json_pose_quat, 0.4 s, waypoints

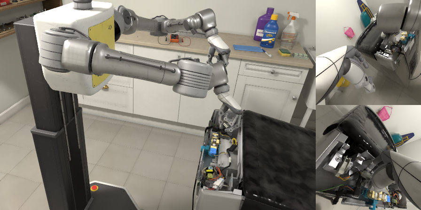R 614 78 62, -17 -28 -94, 96 -28 -9, 11, tips 16 36 133, 25 67 135, 6 61 133, -11 44 66. L 539 329 218, 0 0 -100, -86 51 0, 16, tips 16 -28 122, 17 -73 124, 7 -47 80, -11 -44 71. Base. Camera 522 -879 700, -18 84 -51, 97 23 5
{"right": {"position": [0.614, 0.078, 0.062], "rotation": [0.063, 0.786, 0.595, -0.156], "gripper": 0.011, "thumb": [0.016, 0.036, 0.133], "index": [0.025, 0.067, 0.135], "middle": [0.006, 0.061, 0.133], "ring": [-0.011, 0.044, 0.066]}, "left": {"position": [0.539, 0.329, 0.218], "rotation": [0.001, 0.493, -0.870, 0.001], "gripper": 0.016, "thumb": [0.016, -0.028, 0.122], "index": [0.017, -0.073, 0.124], "middle": [0.007, -0.047, 0.080], "ring": [-0.011, -0.044, 0.071]}, "base": [0.000, 0.000, 0.000]}

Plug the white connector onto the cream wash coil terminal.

{"right": {"position": [0.607, 0.075, 0.064], "rotation": [0.063, 0.785, 0.596, -0.156], "gripper": 0.030, "thumb": [0.014, 0.025, 0.134], "index": [0.026, 0.076, 0.135], "middle": [0.007, 0.075, 0.136], "ring": [-0.011, 0.044, 0.071]}, "left": {"position": [0.539, 0.328, 0.218], "rotation": [0.001, 0.493, -0.870, 0.000], "thumb": [0.016, -0.028, 0.123], "ring": [-0.011, -0.044, 0.072]}}
